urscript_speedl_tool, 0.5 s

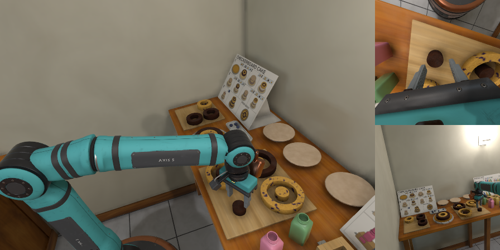R 73 632 452, 0 100 1, -69 -1 73, 56. Base. Camera 702, -9 56 82, 99 16 0

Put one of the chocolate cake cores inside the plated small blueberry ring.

speedl(in_tool([0.003, 0.000, 0.008, 0.00, -0.01, 0.00]), a=5)
rq_move(124)
set_base([0.000, 0.000, 0.000])
